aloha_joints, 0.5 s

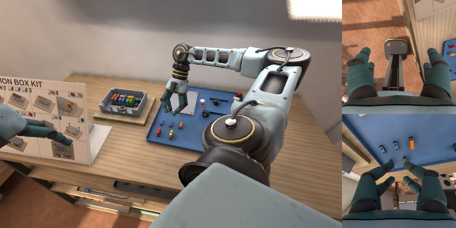R joints 67 105 -76 100 -61 85 -9, 323 -467 107, -3 43 -90, -100 -3 2, 18, tips 18 -17 131, 19 17 131, -19 17 131, -19 -17 131. L joints 115 6 -89 83 -66 96 -12, 408 -53 266, 0 0 -100, 0 -100 0, 112, tips 19 66 131, 19 -66 131, -19 -66 131, -19 66 131. Torso joints 691. Base. Head -59 45. Camera 94 -72 543, 36 -60 -71, -86 -51 0
[1.998, 0.113, -1.557, 1.455, -1.153, 1.677, -0.203, 1.00, 0.019, 0.066, 0.131, 0.019, -0.066, 0.131, -0.019, -0.066, 0.131, -0.019, 0.066, 0.131, 1.175, 1.838, -1.330, 1.754, -1.057, 1.489, -0.160, 0.16, 0.018, -0.017, 0.131, 0.019, 0.017, 0.131, -0.019, 0.017, 0.131, -0.019, -0.017, 0.131, 0.691, 0.000, 0.000, 0.000, -1.031, 0.786]

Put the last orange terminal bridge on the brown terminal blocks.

[1.996, 0.114, -1.560, 1.460, -1.156, 1.673, -0.201, 1.00, 0.019, 0.066, 0.131, 0.019, -0.066, 0.131, -0.019, -0.066, 0.131, -0.019, 0.066, 0.131, 1.203, 1.850, -1.487, 1.728, -1.043, 1.531, -0.509, 0.16, 0.018, -0.017, 0.132, 0.019, 0.017, 0.131, -0.019, 0.017, 0.131, -0.019, -0.017, 0.131, 0.692, 0.000, 0.000, 0.000, -1.031, 0.786]
